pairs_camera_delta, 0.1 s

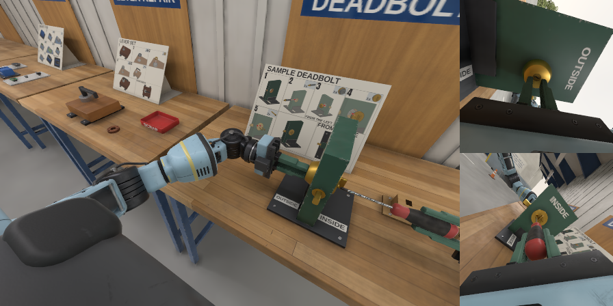R 394 137 385, -86 -34 38, 27 -93 -24, 29. L 183 45 485, 85 35 -41, 0 -76 -65, 15. Base. Camera 491, 0 -76 -65

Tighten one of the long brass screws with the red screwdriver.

R: position x=-1 y=-1 z=+1 rotation rx=+0.0 ry=-0.1 rz=+0.2 grip=-29 | L: position x=+6 y=+3 z=-4 rotation rx=+0.0 ry=+0.3 rz=+0.1 grip=+1 | base forward=+0 left=+0 turn_left=+0.0
